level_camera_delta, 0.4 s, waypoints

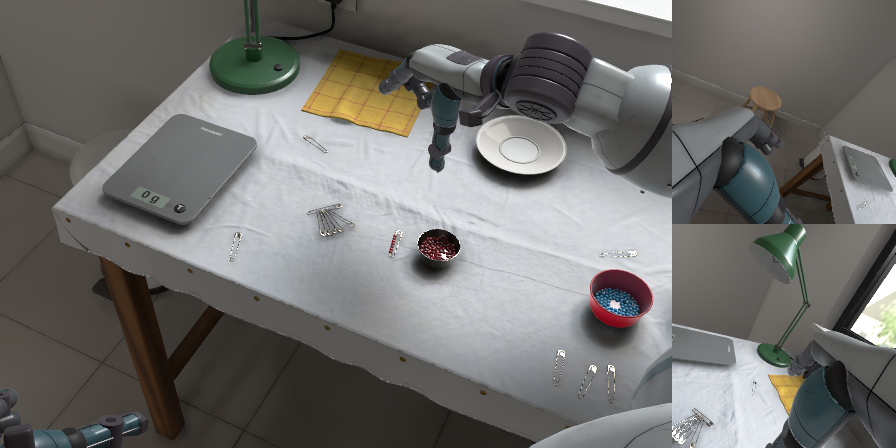R 112 711 868, -28 94 20, -49 -32 81, 83, tips 21 -14 152, 22 125 154, 8 54 93. L -253 665 370, 32 56 76, 95 -22 -24, 119, tips 21 13 152, 30 -130 154, 6 -130 154. Camera 877, 0 73 68, 100 -1 0

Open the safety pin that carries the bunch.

R486509509507492487499t500500500i500504498m500500499 L500500500500500500500
